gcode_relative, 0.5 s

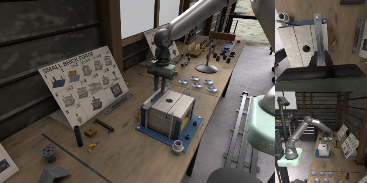R 519 217 163, 1 0 -100, 100 -2 1, 22. Base. Camera 246 837 556, 45 -72 -52, -85 -53 0

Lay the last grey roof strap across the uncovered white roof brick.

G91 G1 X45.1 Y-1.8 Z3.5 A1.4 B0.2 C0.0 S21.6
